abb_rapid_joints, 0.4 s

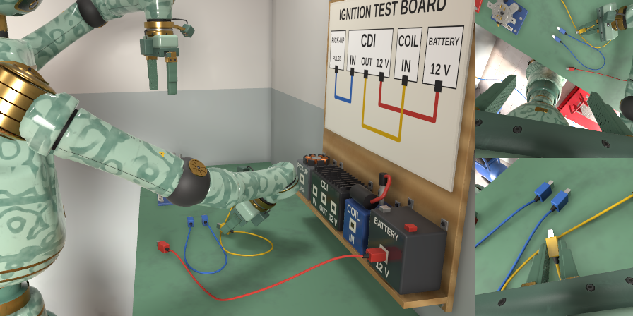R joints 63 15 -51 41 127 -112 -69, 532 -104 818, -35 60 -72, 86 51 1, 15. L joints 132 12 -96 92 -92 110 -137, 412 -1 1177, 0 0 -100, 0 -100 0, 110. Torso joints 316. Base. Camera 16 -1015 1291, 49 83 -26, 86 -51 -1
T_ROB_R: MoveAbsJ [62.6,14.6,-51.5,41.5,127.1,-111.6,-68.8], vmax, fine, tool0;
T_ROB_R: g_MoveTo 14.9;
T_ROB_L: MoveAbsJ [131.9,11.5,-96.2,91.6,-92.3,110.0,-137.2], vmax, fine, tool0;
T_ROB_L: g_MoveTo 110.0;
Set_torso [316.3];
Set_base [0.0,0.0,0.0];

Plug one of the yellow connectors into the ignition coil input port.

T_ROB_R: MoveAbsJ [60.8,20.2,-50.5,54.8,126.9,-108.3,-61.4], vmax, fine, tool0;
T_ROB_R: g_MoveTo 0.0;
